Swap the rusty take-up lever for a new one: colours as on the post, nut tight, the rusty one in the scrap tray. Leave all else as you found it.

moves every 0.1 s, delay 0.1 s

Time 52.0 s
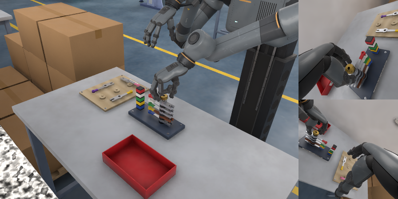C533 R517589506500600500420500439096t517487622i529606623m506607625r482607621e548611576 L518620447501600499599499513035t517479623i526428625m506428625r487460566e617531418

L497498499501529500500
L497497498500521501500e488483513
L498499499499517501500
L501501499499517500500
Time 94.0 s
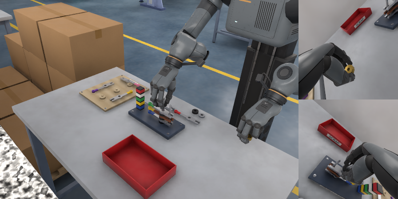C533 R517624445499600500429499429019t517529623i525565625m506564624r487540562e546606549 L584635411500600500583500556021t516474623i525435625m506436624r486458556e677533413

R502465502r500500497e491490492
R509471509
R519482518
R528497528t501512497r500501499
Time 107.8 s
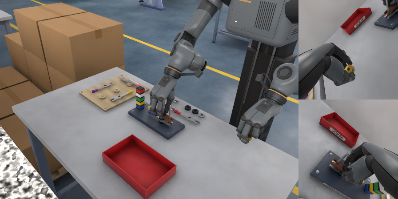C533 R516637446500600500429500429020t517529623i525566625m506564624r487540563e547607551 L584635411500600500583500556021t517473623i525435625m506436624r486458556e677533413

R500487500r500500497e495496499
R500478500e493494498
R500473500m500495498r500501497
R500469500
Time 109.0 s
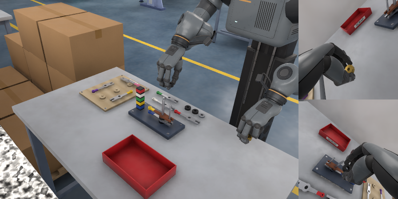C533 R524611457500600499429499429019t517529623i525565625m506563624r486543557e544606552 L584635411500600500583500556021t517473623i525435625m506436624r486458556e677533413

R528519543m500494498
R525526539
R522534534
R516543524
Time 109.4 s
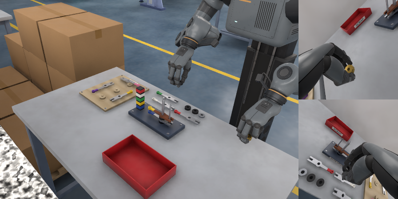C533 R535621474500600499429499429019t517529623i525565624m506563624r486543556e551613570 L584635411500600500583500556021t517473623i525435625m506436624r486458556e677533413

R510549515
R505549507e512501523
R502544502e507500515 Le502503500
R500533501
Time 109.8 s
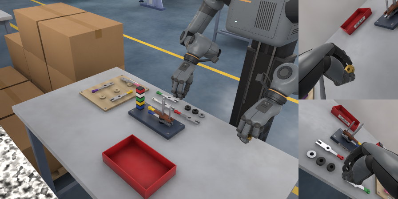C533 R539643480500600500429500429019t517529623i525565624m506563624r486543556e559615585 L584634411499600500583501556021t517473623i525435625m506436624r486458556e677533413

R500522501
R501511500
hold
hold
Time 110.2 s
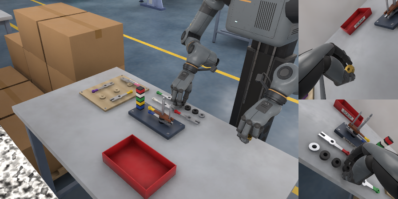C533 R539649480500600500429500429019t516529623i525565624m506563624r486543556e561615587 L584634411500600500583500556021t517473623i525435625m506436624r486458556e678533413

Rt502511497i499493498m500496498
R500500500500499500500t501504499i500498499m500499499
Rt500499500i500501500m500501500 Lt501483495m500506498
Rt500499500i500501500m500501500
Rt500498500i500502500m500502500
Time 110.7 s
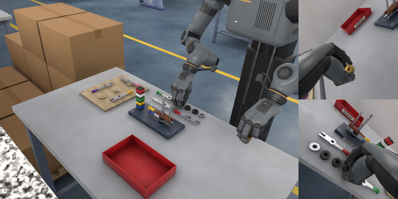C533 R539649480500600500430500429021t517528623i525566624m506564624r486543556e560615587 L584635411500600500583500556021t517473623i525435625m506436625r486458556e678533413

R500499500t500498500i500502500m500502500
R500492500t500494500i501506500m500507500r500499502
R499483500r500499505
R499470500r500499505
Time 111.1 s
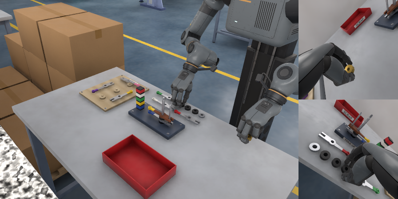C533 R539646480500600500430500429030t516523623i526571624m506569624r486543557e560615586 L584635411500600500583500556021t516473623i525435625m506436625r486458556e678533413

R500459499r500499505
R498452496r500499505
R494450491r500499504e482496473
R487454481r500499503
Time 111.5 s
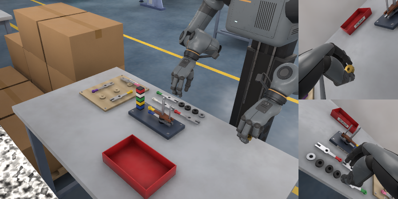C533 R538631479500600500430499429035t516521623i526573624m506572624r487541563e557614582 L584634411500600500583500556021t516473623i525435625m506436625r486458556e678533413

R481461470
R476474462
R472483457500501500500
R471488456
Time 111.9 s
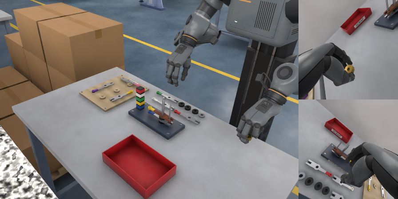C533 R529614465500600500430500429035t516521623i526573624m506572624r487540566e547609559 L584635411500600500583500556021t516473623i525435625m506436625r486458556e678533413

R472491457
R476502464
R482514473
R490525486
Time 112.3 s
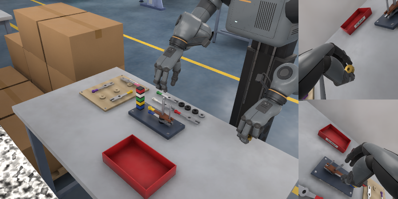C533 R518612448501600501429501429035t516521623i526573624m506572624r487540566e543602546 L584635411500600500583500556021t516473623i525435625m506436625r486458556e678533413

R496531496e503505507
R499534501e504507511
R500534501
R501534501
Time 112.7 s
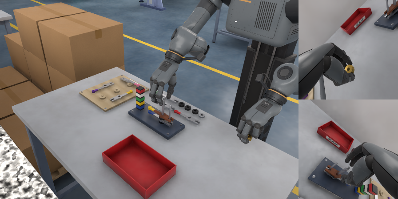C533 R516625446500600500429500429035t516521623i526573624m506572624r487540566e545605549 L584634411500600500583500556021t516473623i525435625m506436625r486458556e678533413

R500531500
R500525500
R500517501
R500509501
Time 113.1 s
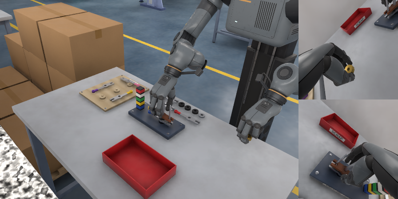C533 R516637445500600500429500429035t516521623i526573624m506572624r487540566e547607551 L584635411500600500583500556021t516473623i525435625m506436625r486458556e678533413

hold
hold
R501501500t501502500i500498500m500498500 Lt503484496i500508498m499507497
Rt501504500i500496500m500496500
R501501500i500496500
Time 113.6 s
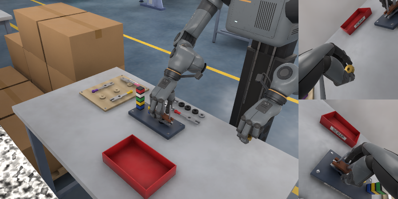C533 R516639445500600500429500429035t516521623i526573624m506572624r487540566e547607551 L584635411500600500583500556021t516473623i525435625m506436625r486458556e678533413

Rt500504500i500496500m500496500
Ri500496500m500496500
Rt500503500i500496500
Rt500503500i500496500m500499500
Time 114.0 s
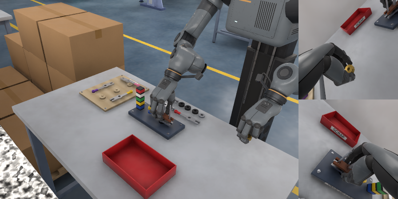C533 R517639445500600500429500429025t517526623i525567624m506567624r487540566e548608551 L584635411500600500583500556021t517473623i525435625m506436625r486458556e678533413

R500500501t500503500i500501500m500501500
Rt500503500i500501500
Rt500501500i500497500m500499500
Rt500507499i499493499m500495499r500500498
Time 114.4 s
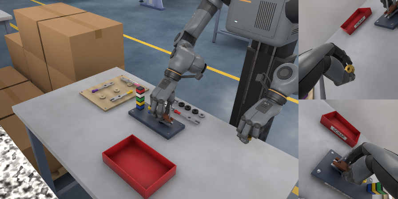C533 R517639446500600500429500429022t517529623i525567625m506567624r487540566e548608551 L584635411500600500583500556021t517473623i525435625m506436625r486458556e678533413

R500499500t501513496i499490497m500492497r500500497
R500494500t501514495i499490497m500492497
R500486500t501515495i499489497m500492497r500500497
R500476501r500500497
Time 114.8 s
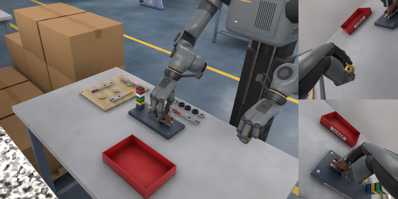C533 R517637445500600500429500429018t517530623i525565625m506565624r487540563e547607551 L584635411500600500583500556021t517473623i525435625m506436625r486458556e678533413

R500468501
R500465501m500493498r500500497
R500464500e491491492
R500464500e490490491
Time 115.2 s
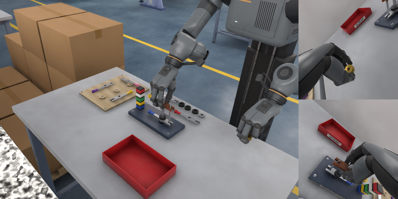C533 R517624445500600500429500429018t517530623i525565625m506564624r487540560e545605549 L584635411500600500583500556021t517473623i525435625m506436625r486458556e678533413

R500465500r500501498e491489490
R497470494500497500500
R495477488500494500500
R494488486500488500500t503515496i499491497r500501499
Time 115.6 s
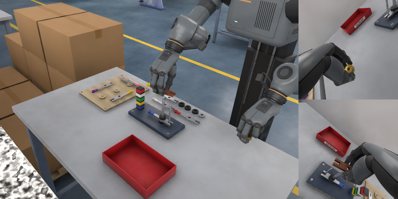C533 R516610444500600500431500427018t516530623i525564625m506565624r487541558e541601545 L584634411500600500583500556021t517473623i525435625m506436625r486458556e678533413

R494497487500483500500
R493502486500482500500
R492503483500482500500
R492503482499483500500
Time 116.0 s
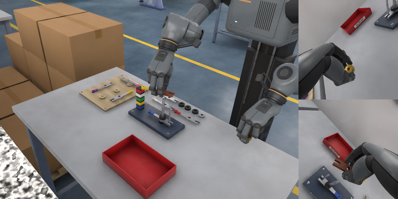C533 R513609437500600500451500413018t516530623i525564624m506564624r487542557e538596542 L584635411500600500583500556021t517473623i525435625m506436625r486458556e678533413

R493503484499484500500
R495502488499488500500 Lt501484495i500509497
R497501493500493500500
R499501497500497500500
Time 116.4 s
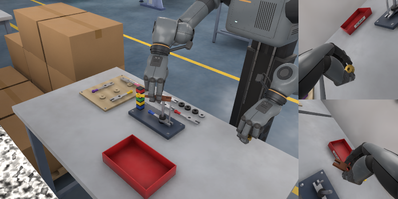C533 R510610431500600500471500404018t516530623i525564624m506564624r487542557e536590537 L584635411500600500583500556021t517473623i525435625m506436625r486458556e678533413

hold
hold
hold
B504500502
B515500506
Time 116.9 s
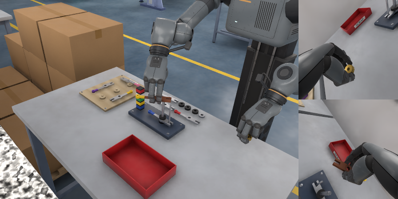C533 R510610430500600500471500404018t516530623i525564624m506564624r487542557e536590537 L584635411500600500583500556021t516473623i525435624m506436625r486458556e678533413

B530500513
R496503498500500500500 B543501521
R496504496 B551502528
R499502496 L499502497 B554502527
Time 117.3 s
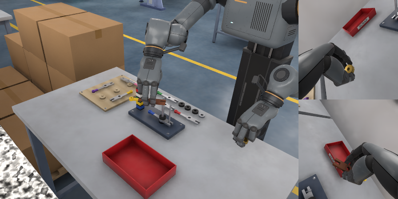C533 R504610422500600499473499404018t516530623i525564624m506564624r487542557e527591528 L578634403499600499581501558021t516473623i525435624m506436625r486458556e671533407

B551502524
B543502520
B531502515
R501498503 L501498503 B515501507
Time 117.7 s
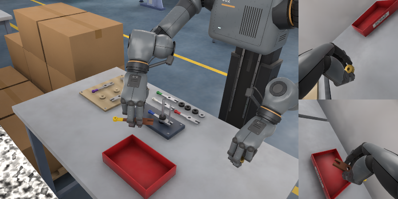C533 R494611398500600500480500402018t516530623i525564624m506564624r487542557e511590507 L570635385500600500577500563021t516473623i525435624m506436625r486458556e663533397

Rt504516496r500501500
hold
hold
hold
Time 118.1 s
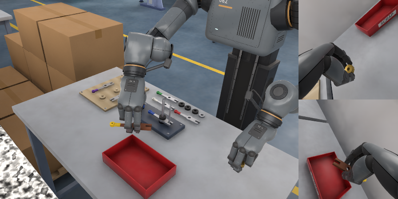C533 R494610395500600500481499402018t518530623i525564624m506564624r486543557e508590503 L570634383499600500576501565021t516473623i525435624m506436625r486458556e662533395

hold
hold
hold
hold
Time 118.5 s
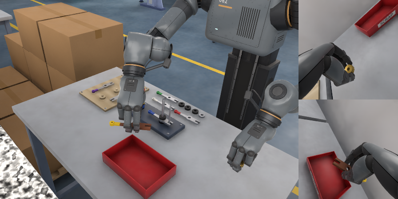C533 R493611395500600500481500402018t518530623i525564624m506564624r486543557e508590504 L569635382500600500577500564021t516473623i525435624m506436625r486458556e662533395

hold
R500507500 B500500500
R500515499
R500523500
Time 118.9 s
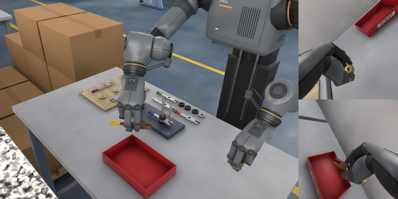C533 R493611395500600500481500402018t518530623i525564624m506564624r486543557e508591504 L569635383500600500577500564021t516473623i525435624m506436625r486458556e662533395

R501530500
R501535500
R501537500
R501537500
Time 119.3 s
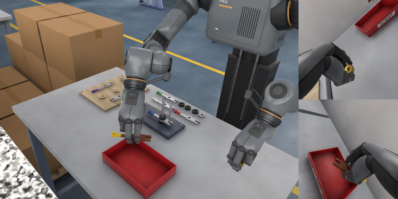C533 R493626395500600500481500402018t518530623i525564624m506564624r486543557e511596506 L569635383500600500577500564021t516473623i525435624m506436625r486458556e662533395

R501536500t501515495
R500535500
R501533500
R501526500500499500500
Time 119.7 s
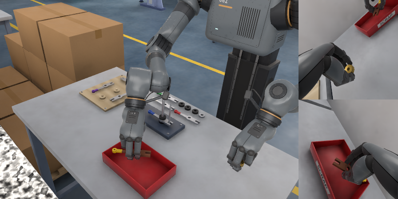C533 R493639394500600500481500402018t517530623i525564624m506564624r486543557e514598506 L569635383500600500577500564021t516473623i525435624m506436625r486458556e662533395

R500517500e498499501
R500508501
R499502501
hold
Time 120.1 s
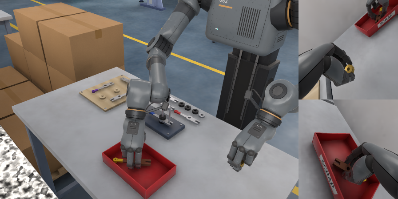C533 R494647394500600500482500402018t517530623i525564624m506564624r486543557e514599506 L569635383500600500577500564021t516473623i525435624m506436625r486458556e662534395

hold
Rt501508498i500496499m500496499
R500501501500499500500t500501500i500500501m500499500
Rt500499500i500501500m500501500
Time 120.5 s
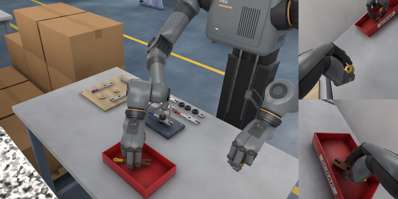C533 R494647394500600500482500402019t517529623i525564625m506565625r486543557e514599507 L569635383500600500577500564021t516473623i525435624m506436625r486458556e662534395

Rt500499500i500502500m500502500
R500501500t500499500i500503500m500502500
R500500500t500497500i500503500m500503500
R500495500t500491500i501509500m500508500r500499504
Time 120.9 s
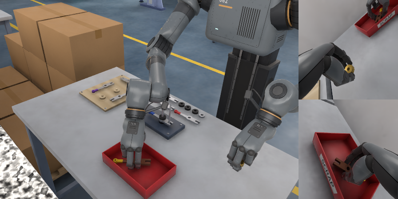C533 R493647395500600500483500402023t516528623i525566625m506567625r486543557e514599507 L569635383500600500577500564021t516473623i525435624m506436625r486458556e662534395

R500488500t501489500i501510500r500499505
R500478500t500494500i501506500r500499505
R500471500i500501500r500499505
R499467500t500501500r500499504
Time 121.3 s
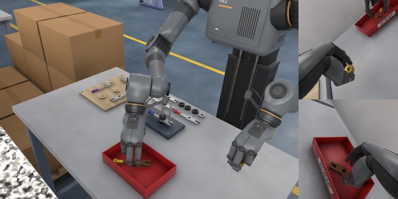C533 R494641394500600500483500402040t517518623i526576625m506574625r487542562e513598507 L569635383500600500577500564021t516473623i525435624m506436625r486458556e662534395

R499469500r500499504
R500476500
R500483500
R500492500
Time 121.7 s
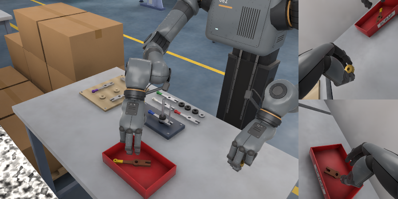C533 R493629395500600500483500402039t517519623i526575625m506575625r487540567e510595506 L569635383500600500577500564021t516473623i525435624m506436625r486458556e662534395

R500497500
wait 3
Rt500496501i500504501m500496498
Rt500487502i501514502m500483488
Rt500476500i502524500m500471468
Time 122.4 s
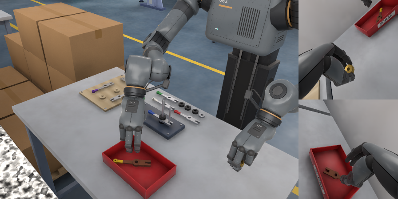C533 R493628394500600500483500402041t517517624i526577625m506572623r487540567e510595506 L569635383500600500577500564021t516473623i525435624m506436625r486458556e662534395

Rt500474498i502524498m500476460
Rt500481497i501516497m500488466
Rm500497485
Rm500499494
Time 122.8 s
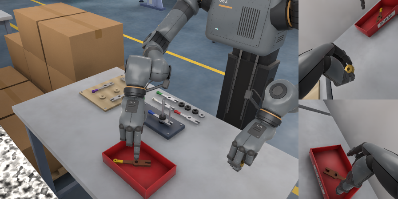C533 R493628394500600500483500402068t517489622i529604624m506544579r487540567e510595506 L569635383500600500577500564021t516473623i525435624m506436625r486458556e662534395

Rm500500497
R500499501t500502501i500498501
R499493501t500508501i499493500
R497485503t500512501i499489500
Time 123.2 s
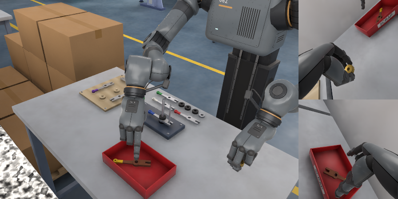C533 R493628395500600500483500402069t517488622i529602625m506543576r487540567e510595506 L569635383500600500577500564021t516473623i525435624m506436625r486458556e662534395

R491477511t500513501i499490498 Lt503484496i500508498m499508497
R486475518500501499500i499489492
R487482517499505498500i499487485
R490491513499510497500t500502496i499489486
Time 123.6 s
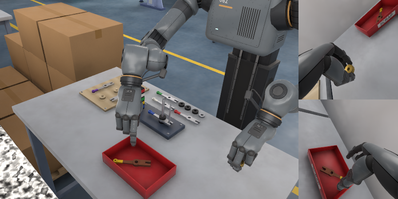C533 R489618400500600499481499402044t517503625i527584620m506543575r487540567e506594510 L569635383500600500577500564021t517473623i525435625m506436625r486458556e662534395

R493497510499515496500t500506491i500497493
R494498507498517496500t501511485i500499498
R494498508497517496500t500510488i500499499
R493498509497518495500t500503502i500496499m500500499r500500499
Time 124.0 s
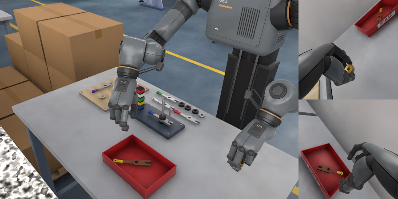C533 R487617403505600496463498407033t517511616i527577610m506543575r487540567e507596513 L569635383500600500577500564021t518473623i525435625m506436625r486458556e662534395

R493499510497518495500t500495504i500499500r500499500
R492500510498517496500t500499498
R491500511498517496500t500504495i500497499m500500499r500500499e503506507 Lt501484496i500509498
R490499513498518496500t500510496i499493498m500500497r500500497
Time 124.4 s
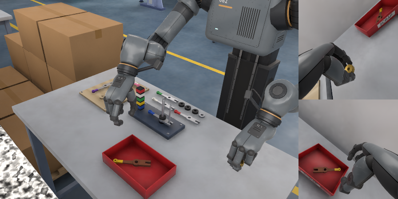C533 R484616407510599490440498420031t517512614i527575609m506543574r487540567e510600515 L569635383500600500577500564021t518473623i525435625m506436625r486458556e662534395

R489500515498518496500t500499498i500502500m500500501r500501500
R489500516497517495500t500499497
R489500516497517495500r500500502
R488500516498517496500
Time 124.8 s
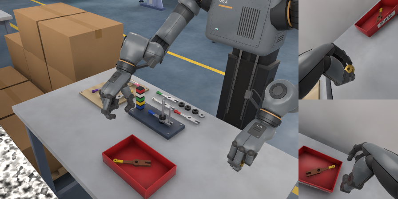C533 R479616413514597482421500439027t517516609i527575608m506543574r487541566e512603519 L569635383500600500577500564021t517473623i525435625m506436625r486458556e662534395

R488500516498517496500
R489500516498518495500
R488499516498518496500
R488500516498517497500
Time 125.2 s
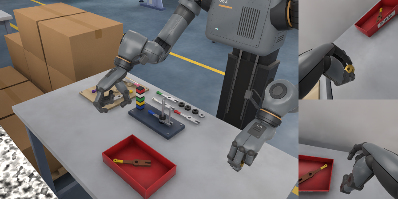C533 R474616420515596475408504462028t517516608i527577609m506543575r487540567e515606521 L569635383500600500577500564021t517473623i525435625m506436625r486458556e662534395

R488500516499518498500
R489499515500518499500
R489499515500518500500
R488500516500518501500e501500501
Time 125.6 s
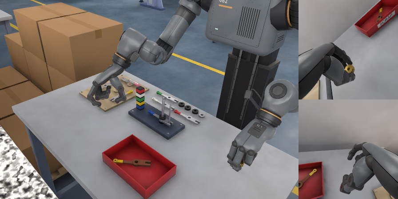C533 R469615427511595469401507488028t517516608i527577609m506543575r487540567e517608521 L569635383500600500577500564021t517473623i525435625m506436625r486458556e662534395

R488500516501518500500
R488500516501519500500
R488500515500519500500 Lt500484496i500509498
R489500515500518500500
